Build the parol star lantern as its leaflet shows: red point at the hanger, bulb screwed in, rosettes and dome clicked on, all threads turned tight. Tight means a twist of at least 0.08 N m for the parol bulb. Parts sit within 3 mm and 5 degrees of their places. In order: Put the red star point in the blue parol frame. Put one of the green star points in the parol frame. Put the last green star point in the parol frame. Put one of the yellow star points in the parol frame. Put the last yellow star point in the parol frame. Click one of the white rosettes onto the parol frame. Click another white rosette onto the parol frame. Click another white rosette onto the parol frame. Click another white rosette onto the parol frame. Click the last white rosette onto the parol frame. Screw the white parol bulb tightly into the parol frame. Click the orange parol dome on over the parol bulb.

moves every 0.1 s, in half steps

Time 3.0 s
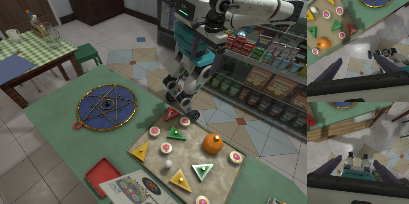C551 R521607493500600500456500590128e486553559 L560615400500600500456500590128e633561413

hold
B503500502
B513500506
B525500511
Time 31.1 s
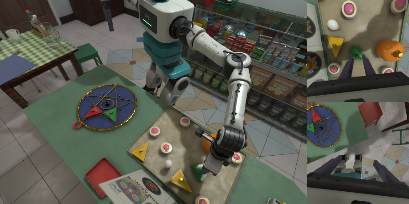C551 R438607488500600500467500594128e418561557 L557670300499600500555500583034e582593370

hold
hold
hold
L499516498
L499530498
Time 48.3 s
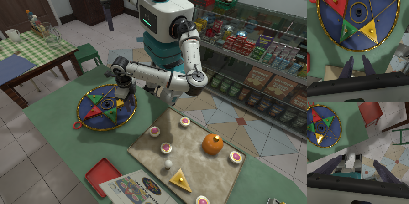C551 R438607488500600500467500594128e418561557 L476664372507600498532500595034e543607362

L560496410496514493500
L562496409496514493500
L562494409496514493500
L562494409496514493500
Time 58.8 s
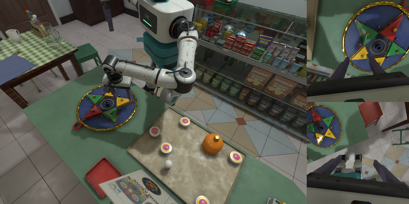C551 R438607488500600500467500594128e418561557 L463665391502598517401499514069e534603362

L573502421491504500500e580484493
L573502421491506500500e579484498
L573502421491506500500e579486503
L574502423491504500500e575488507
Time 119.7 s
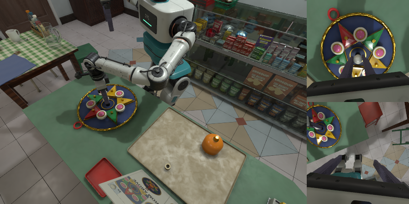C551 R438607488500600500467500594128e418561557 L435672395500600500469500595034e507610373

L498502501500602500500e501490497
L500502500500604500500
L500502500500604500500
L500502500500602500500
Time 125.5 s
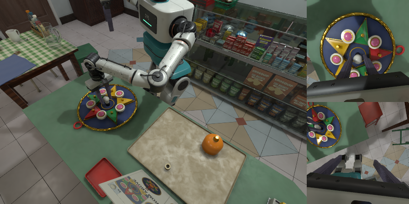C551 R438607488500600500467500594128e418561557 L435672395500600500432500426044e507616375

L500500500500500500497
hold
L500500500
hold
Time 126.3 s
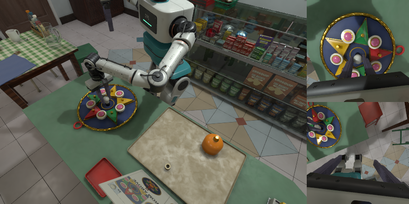C551 R438607488500600500467500594128e418561557 L435672395500600500432500426035e507616375

L500500500502500499497
hold
L500500500500524500497
L500500500500566500500e502486495
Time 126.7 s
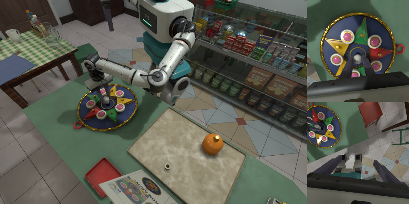C551 R438607488500600500467500594128e418561557 L435673395500600500427500432034e507616375

L500500500500594500500
L500500500500602500500
L500500500500602500500
L500500500500602500500
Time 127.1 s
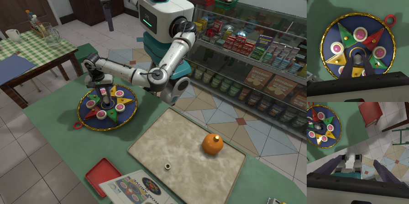C551 R438607488500600500467500594128e418561557 L435673395500600500400500499034e507613374

L500500500500604500500e498484496
L499500498500604500500
L499500498500604500500
L499500498500602500500
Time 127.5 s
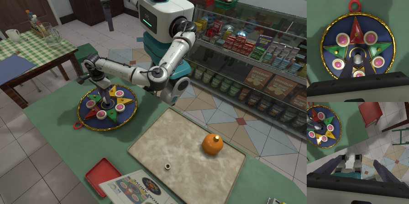C551 R438607488500600500467500594128e418561557 L435673395500600500430500571034e507611373

L498500501500602500500
L498500501500604500500
L498500501500604500500e501488497
L498500501500602500500
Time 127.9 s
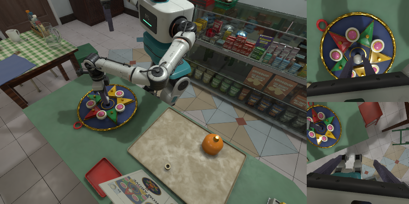C551 R438607488500600500467500594128e418561557 L435673395500600500501500600034e507609373

L498500501500602500500
L498500501500604500500
L498500501501604502500
L498500501503604501500e501490497
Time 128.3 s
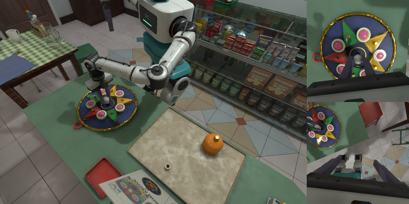C551 R438607488500600500467500594128e418561557 L435673395500600500572500569034e507608373

L498500501500604500500
L498500501500602500500
L498500501500602500500
L498500501500604500500
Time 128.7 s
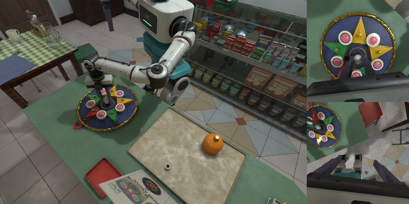C551 R438607488500600500467500594128e418561557 L435673395500600500600500498034e507607373

L498500501500604500500e497488499
L500500500500602500500
L500500500500602500500
L500500500500604500500
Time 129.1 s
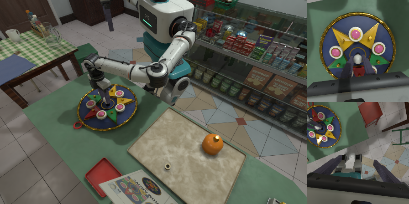C551 R438607488500600500467500594128e418561557 L435673395500600500568500427034e506605372

L500500500500604500500
L500500500500602500500e504494498
L500500500502578499500
L500500500502538499500
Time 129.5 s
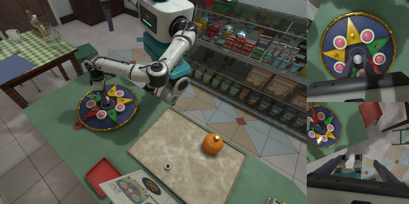C551 R438607488500600500467500594128e418561557 L435673395500600500503500400034e506605372

L500500500500510500500
hold
hold
L500500500500498500510
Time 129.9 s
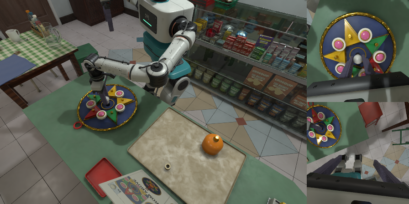C551 R438607488500600500467500594128e418561557 L435673395500600500499500400034e506605372

hold
L500500500500500500500
hold
hold
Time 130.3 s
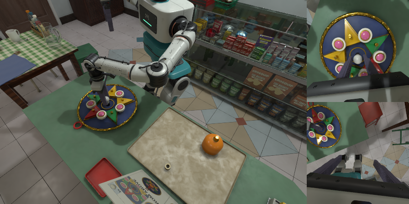C551 R438607488500600500467500594128e418561557 L435673395500600500499500400044e506605372

hold
L500500500500476500500
L500500500500434500500
L500500500500406500500e502500499
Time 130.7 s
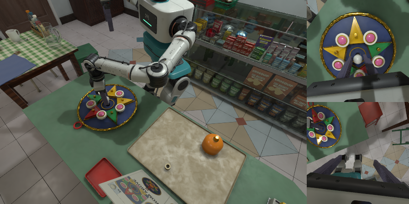C551 R438607488500600500467500594128e418561557 L435673395500600500532500405044e506605372

L500500500500398500500
L500500500500396500500
L500500500500396500500
L500500500500396500500
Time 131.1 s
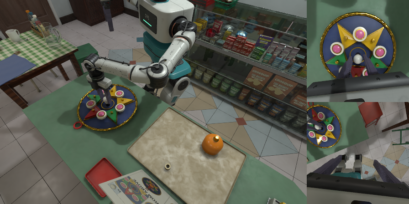C551 R438607488500600500467500594128e418561557 L435673395500600500590500457044e507606372

L501500502500396500500e500500500
L500500500499396498500
L500500500499396498500
L500502500500396500500
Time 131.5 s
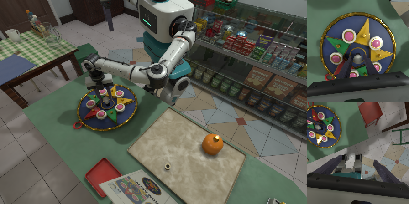C551 R438607488500600500467500594128e418561557 L435673395500600500594500534044e507607373

L500500500498398501500
L500500500500398500500e500502500
L501500502500396500500
L502500499500396500500
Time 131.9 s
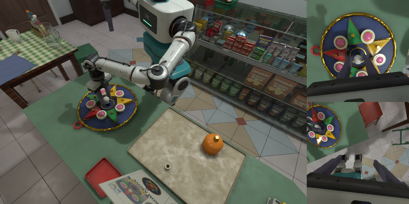C551 R438607488500600500467500594128e418561557 L435673395500600500541500591044e507608373

L500500500500396500500
L499500498500396500500
L500500500500396500500e498502501
L500500500502396499500
